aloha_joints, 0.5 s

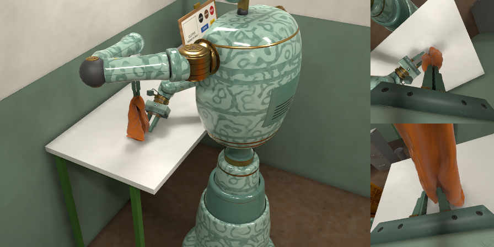R joints 40 -2 -68 57 104 -57 -60, 371 179 51, -19 80 -57, 98 22 -1, 24. L joints 93 58 -97 128 117 -101 -112, 360 232 258, 0 -1 -100, 54 84 -1, 3. Torso joints 420. Base. Camera -742 1105 1075, 57 -59 -57, -72 -69 0
[1.624, 1.018, -1.685, 2.227, 2.039, -1.770, -1.946, 0.03, 0.700, -0.038, -1.178, 0.994, 1.808, -0.992, -1.051, 0.22, 0.420, 0.000, 0.000, 0.000]

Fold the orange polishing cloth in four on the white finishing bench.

[1.624, 1.018, -1.685, 2.227, 2.039, -1.770, -1.947, 0.05, 0.700, -0.039, -1.179, 0.994, 1.807, -0.992, -1.049, 0.07, 0.420, 0.000, 0.000, 0.000]
